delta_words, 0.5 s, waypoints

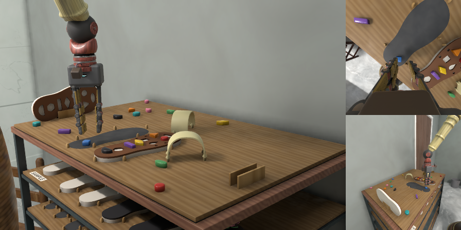R -249 296 1120, 0 100 0, 100 -1 -4, 34. Base. Camera 369, -1 24 97, 100 3 0

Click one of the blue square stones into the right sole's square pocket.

R left 16 down 6 away 4 cw 5 tipleft 1
